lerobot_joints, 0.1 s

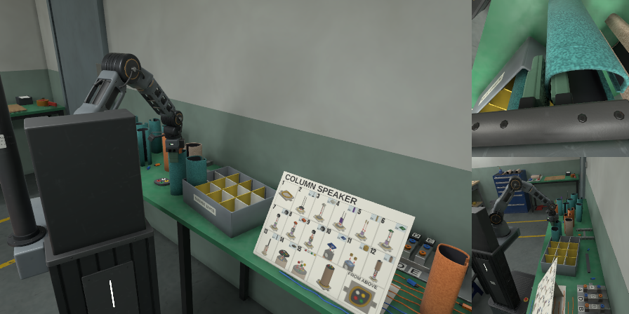R joints 58 35 103 0 43 -118, 308 -391 181, 0 0 -100, 87 -50 0, 7. Torso joints 572. Base. Camera -964 79 707, 79 -49 -36, -52 -85 2
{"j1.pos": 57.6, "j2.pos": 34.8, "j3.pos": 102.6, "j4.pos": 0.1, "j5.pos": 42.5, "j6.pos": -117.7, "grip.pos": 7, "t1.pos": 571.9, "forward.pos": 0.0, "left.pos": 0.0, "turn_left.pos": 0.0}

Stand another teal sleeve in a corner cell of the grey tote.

{"j1.pos": 57.7, "j2.pos": 33.8, "j3.pos": 102.6, "j4.pos": 0.1, "j5.pos": 43.4, "j6.pos": -117.7, "grip.pos": 0, "t1.pos": 572.0, "forward.pos": -0.2, "left.pos": 0.0, "turn_left.pos": 0.0}
